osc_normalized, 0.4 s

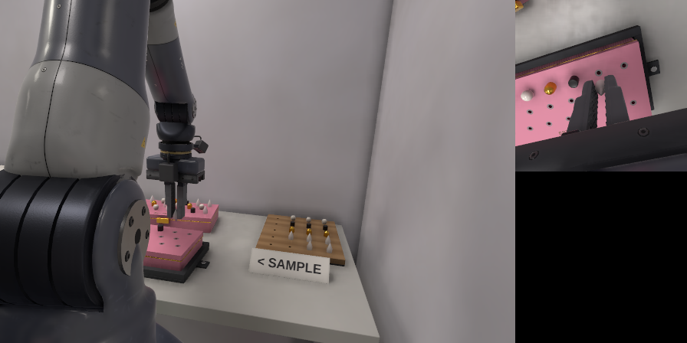R 359 203 956, 1 0 -100, 40 -92 1, 11. Base. Camera -51 -260 1174, 83 52 -19, 54 -84 6

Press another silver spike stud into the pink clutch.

[-0.004, 0.011, -0.037, 0.000, 0.000, 0.000, 0.99, 0.000, 0.000, 0.000]
